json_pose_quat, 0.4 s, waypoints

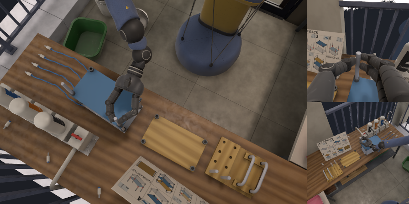R 1043 -127 245, 95 10 -29, 11 -99 0, 7, tips 0 -16 176, 15 14 178, -15 14 178. Base. Camera 1143 88 1112, -25 -14 -96, -48 88 0
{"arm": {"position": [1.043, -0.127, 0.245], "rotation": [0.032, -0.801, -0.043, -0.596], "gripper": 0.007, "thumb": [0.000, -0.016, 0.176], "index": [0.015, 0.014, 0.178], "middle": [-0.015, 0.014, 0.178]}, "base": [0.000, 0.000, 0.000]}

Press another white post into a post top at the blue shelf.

{"arm": {"position": [1.042, -0.127, 0.244], "rotation": [0.033, -0.804, -0.044, -0.592], "gripper": 0.019, "thumb": [0.000, -0.023, 0.176], "index": [0.015, 0.021, 0.178], "middle": [-0.015, 0.022, 0.178]}}
